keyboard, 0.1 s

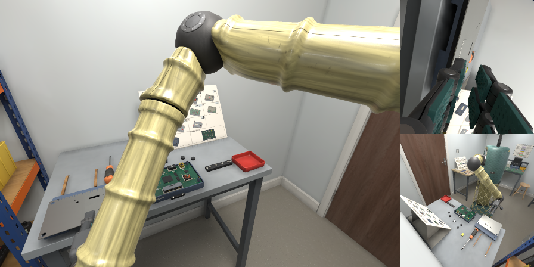R -256 403 320, -42 26 87, -12 -97 23, 16. Base. Camera 472, 0 44 90, 100 -1 0

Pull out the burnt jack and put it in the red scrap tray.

> d6 r8 w10 k3 l1
